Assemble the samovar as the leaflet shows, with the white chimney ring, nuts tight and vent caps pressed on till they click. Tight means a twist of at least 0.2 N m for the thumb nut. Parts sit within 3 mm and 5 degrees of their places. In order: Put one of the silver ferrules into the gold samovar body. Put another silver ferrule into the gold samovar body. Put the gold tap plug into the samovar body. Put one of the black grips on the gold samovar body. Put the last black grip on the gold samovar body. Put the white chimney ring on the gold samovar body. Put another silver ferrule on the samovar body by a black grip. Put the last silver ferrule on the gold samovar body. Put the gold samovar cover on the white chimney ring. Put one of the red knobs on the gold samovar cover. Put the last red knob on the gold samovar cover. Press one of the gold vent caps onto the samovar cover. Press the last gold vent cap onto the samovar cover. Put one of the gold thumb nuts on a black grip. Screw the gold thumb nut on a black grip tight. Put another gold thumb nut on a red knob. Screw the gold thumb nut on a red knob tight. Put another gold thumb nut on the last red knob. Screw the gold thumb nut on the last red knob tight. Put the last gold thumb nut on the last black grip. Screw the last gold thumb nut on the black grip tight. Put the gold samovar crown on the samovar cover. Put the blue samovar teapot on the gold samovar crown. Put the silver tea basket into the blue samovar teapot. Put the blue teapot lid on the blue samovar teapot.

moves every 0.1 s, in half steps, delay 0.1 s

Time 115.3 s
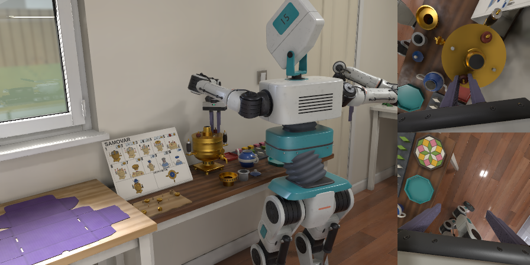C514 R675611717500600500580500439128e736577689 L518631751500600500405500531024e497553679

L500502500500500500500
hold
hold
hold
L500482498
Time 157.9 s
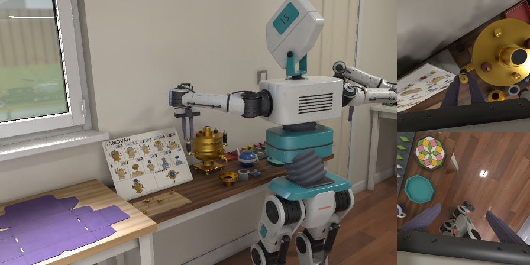C514 R675611717500600500580500439128e736577689 L481632722500600500596500527023e475563648

L500500500500492500500
L500498500500456500500
L498498500500418500500
L498500500500402500500e500496502
L500502500500398500500
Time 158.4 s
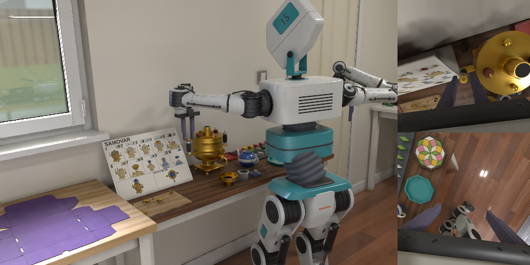C514 R675611717500600500580500439128e736577689 L480632722500600500583500556034e475564648

L502500502500398500500
L500500500500398500500e500496500
L500500500500398500500
L500500500500398500500
L500500500498398500500e502494502
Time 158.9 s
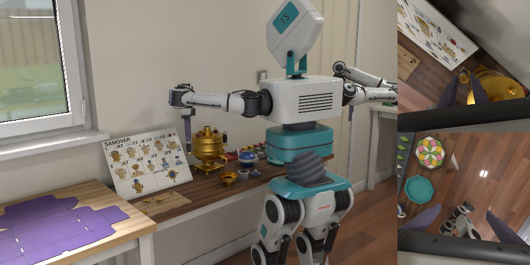C514 R675611717500600500580500439128e736576689 L481632722500600500499500600034e475563647

L500500500498398500500
L500498500500398500500
L500498500500398500500
L500500500500398500500e500496502
L500502500500398500500
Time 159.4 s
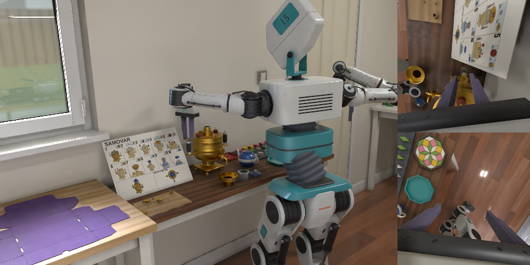C514 R675611717500600500580501439128e736577689 L480632722500600500416500555034e475563647

L500500500500398500500e500496500
L500500500500398500500
L500500500500398500500e502492500
L500500500500398500500
L500498500500398500500
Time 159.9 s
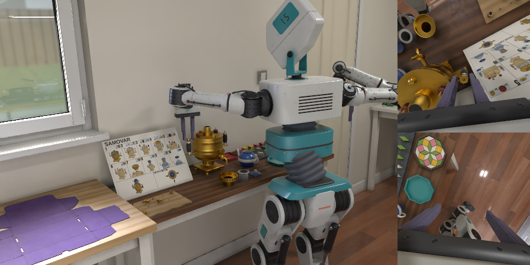C514 R675611717500600500580500439128e736578690 L480632722500600500412500452034e476561647

L500500500500398500500
L500502500500398500500e500494502
L500500500500398500500
L500500500500398500500
L500502500500400498500
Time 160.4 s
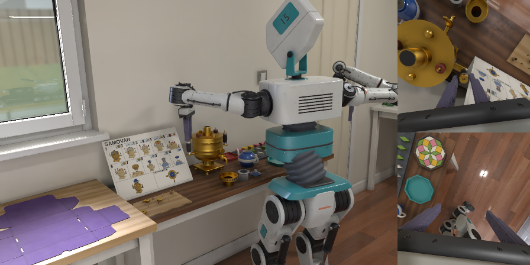C514 R675611717500600500580500439128e736577689 L480632722500600500492500400034e476560648

L500500500500400500500e502492500
L500500500500398500500
L502498502502398500500
L500500500500404500500
L500500498500442500500
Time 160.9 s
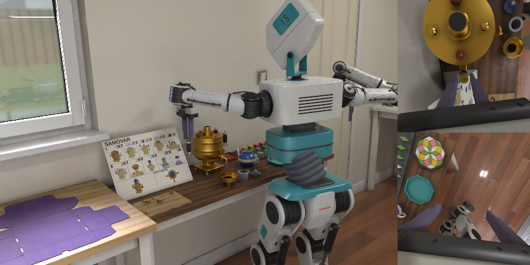C514 R675611717500600500580501439128e736577689 L481632723500600500571500430034e476560648

L500500500500480500500
hold
hold
L500500500500502500466
hold
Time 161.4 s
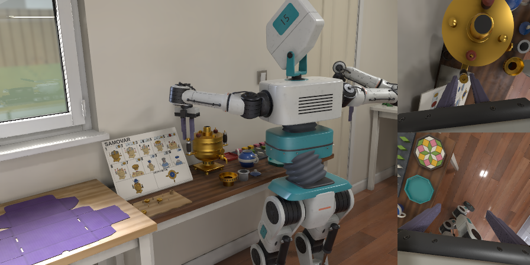C514 R675611717500600500580500439128e736577689 L480632722500600500587500451034e476560648

hold
hold
hold
hold
L500500500500506500500
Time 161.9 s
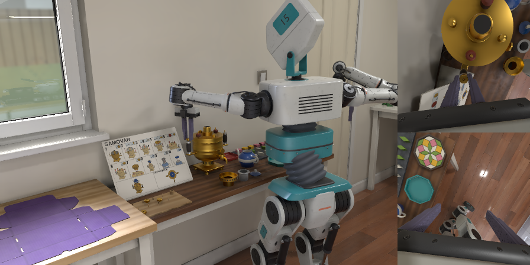C514 R675611717500600500580500439128e736577689 L481632722500600500587500451023e476560648

L500500500500544500500e500496500
L500500500500582500500
L500500500500598500500
L500500500500602500500e500502498
L500500500500602500500
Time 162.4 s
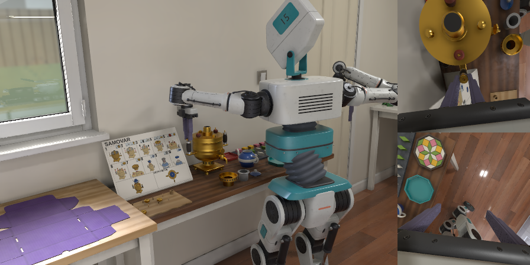C514 R675611717500600500580500439128e736577689 L481632722500600500551500414023e476560648

L500500500500602500500
L500500500500602500500e500500502
L500500500500602500500
L500500500500602500500
L500500500500602500500
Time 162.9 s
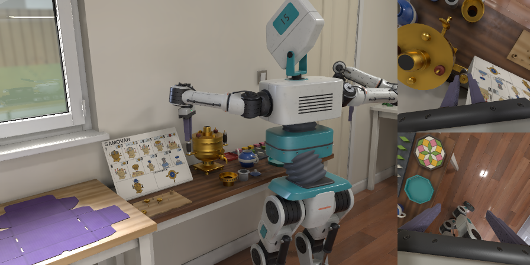C514 R675611717500600500580500439128e736577689 L481632722500600500448500415023e476561648

L500500500500602500500e500500500
L500500500500602500500
L500500500500602500500
L500500500500602500500e500500500
L500500500500602500500
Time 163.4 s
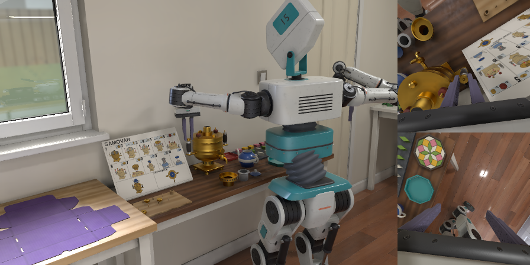C514 R675611717500600500580500439128e736577689 L480632722500600500400500496023e475562647

L500500500500602500500
L500500500500602500500
L500500500500602500500e500498502
L500500500500602500500
L500500500500602500500
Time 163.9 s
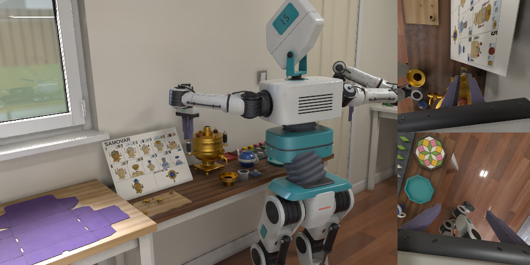C514 R675611717500600500580500439128e736577689 L480632722500600500441500581023e475562647

L500500500500602500500
L500500500500602500500e500498502
L500502500500602500500
L500502500500602500500
L500502500500602500500
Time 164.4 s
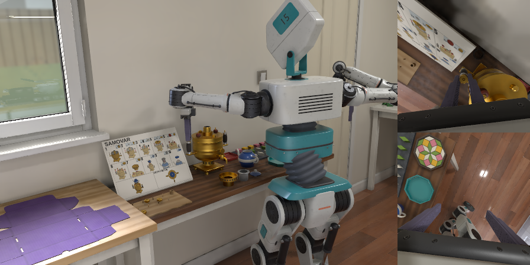C514 R675611717500600500580500439128e736577689 L480632722500600500534500594023e475563647

L500502500500602500500e500500502
L500502500500602500500
L500502500500596500500
L500502500500560500500
hold
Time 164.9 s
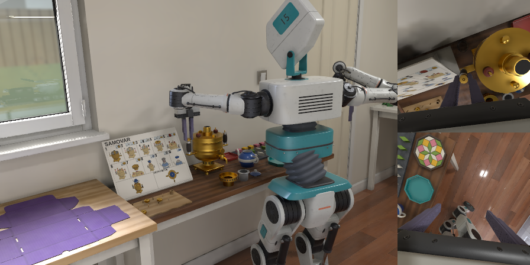C514 R675611717500600500580500439128e736577689 L480632722500600500595500530023e475564647

hold
L500502500500500500500
hold
L500502500500500500511
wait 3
L500500500
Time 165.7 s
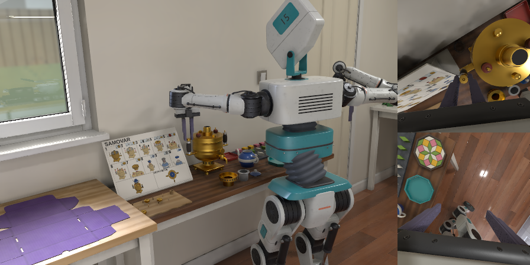C514 R675611717500600500580500439128e736577689 L481632722500600500596500526034e475564647

hold
L500498500500492500500
L500500500500456500500e501494504
L500500500500418500500
L500500500500402500500
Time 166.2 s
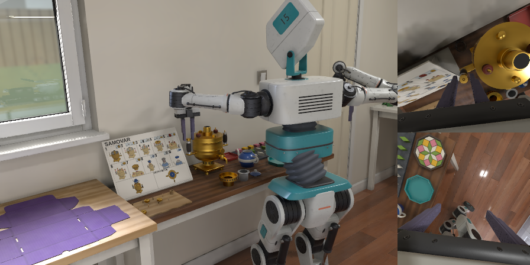C514 R675611717500600500580500439128e736577689 L481632722500600500588500548034e475563647

L500500500500398500500e502492500
L498500500500398500500
L500498502500398500500
L500498500500398500500
L500500500500398500500
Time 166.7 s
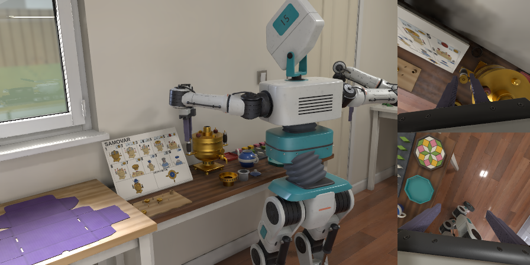C514 R675611717500600500580501439128e736577690 L480632722500600500519500598034e475563647

L500500500500398500500e500494502
L500500500498398500500
L500500500500398500500
L500502500500398500500
L500500500500398500500e500496502
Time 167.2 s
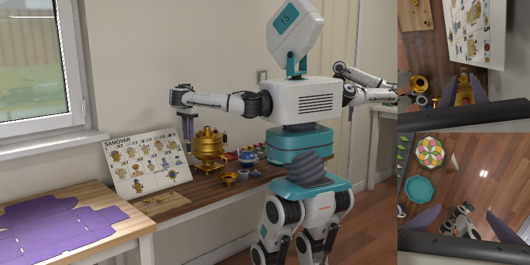C514 R675611717500600500580500439128e736577689 L480632723500600500429500570034e475563647

L500500500500398500500
L500500500500398500500e502490500
L500502498500398500500
L500498500500398500500
L500498500500398498500
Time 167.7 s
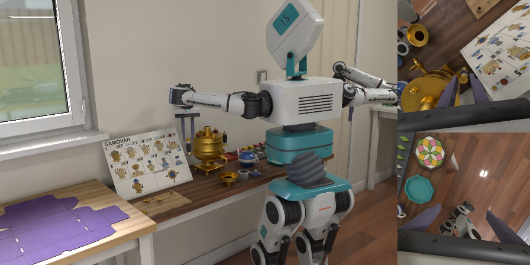C514 R675611717500600500580500439128e736577690 L480633722500600500402500479034e476561647

L500500500500398500500
L500500500500398500500e500494502
L500500500500400500500
L500500502500400500500
L500502500500398500500e500498500
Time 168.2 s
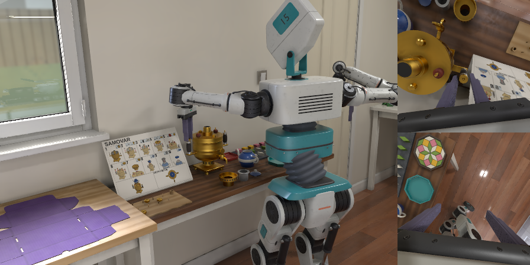C514 R675611717500600500580500439128e736577689 L480632722500600500471500404034e476561648

L500500500500398500500
L502500500500398500500e502490498
L500500500500398500500
L500498500500398500500
L500500500500406500500
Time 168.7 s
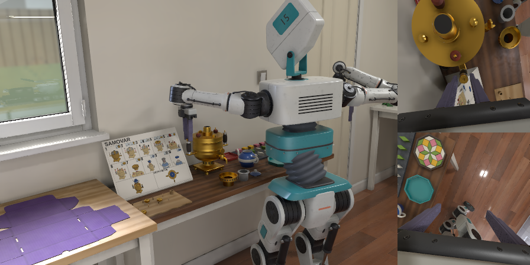C514 R675611717500600500580500439128e736577689 L480632723500600500564500423034e476560648

L500500500500442500500
L500500500500480500500
hold
hold
hold
hold
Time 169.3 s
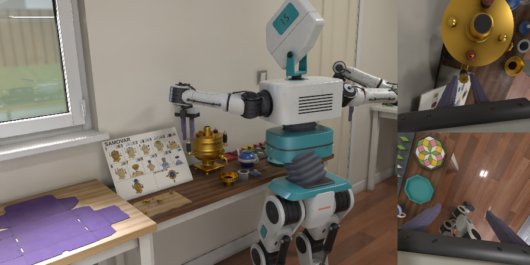C514 R675611717500600500580500439128e736577689 L480632722500600499587499451034e476560648

L500500500500500500466
hold
hold
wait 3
L500500500500524500500
L500500500500566500500e500498498
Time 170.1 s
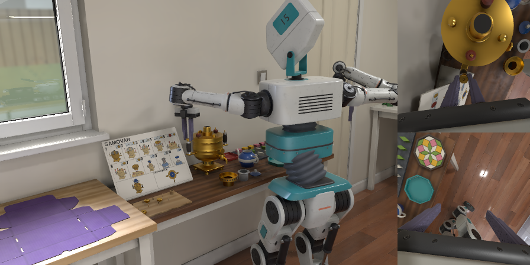C514 R675611717500600500580500439128e736577689 L480632722500600499587499451023e476560648

L500500500500592500500
L500500500502600500500
L500500500502602500500e499500496
L500500500500602500500
L500500500500602500500
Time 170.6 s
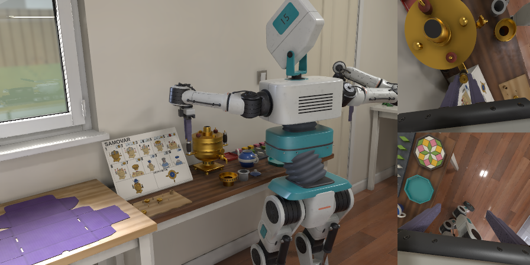C514 R675611717500600500580500439128e736577689 L480632722500600500514500401023e476560648

L500500500500602500500
L500500500500602500500e500500500
L500500500500602500500
L500500500500602500500
L500500500500602500500
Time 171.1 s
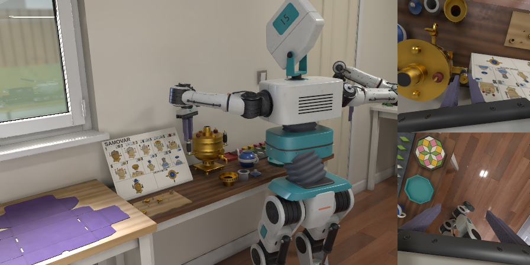C514 R675611717500600500580500439128e736577689 L480632722500600500432500427023e476561648

L500500500500602500500e500498498
L500500500500602500500
L500500500500602500500
L500500500500602500500
L500500500500602500500e500498500
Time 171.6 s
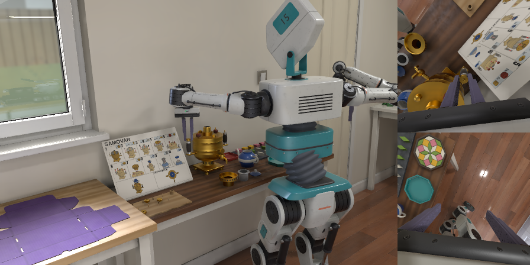C514 R675611717500600500580500439128e736577689 L480632722500600500401500516023e475562648

L500500500500602500500
L500498500500602500500
L500498500500600500500
L500498500500600500500e500500500
L500498500500602500500
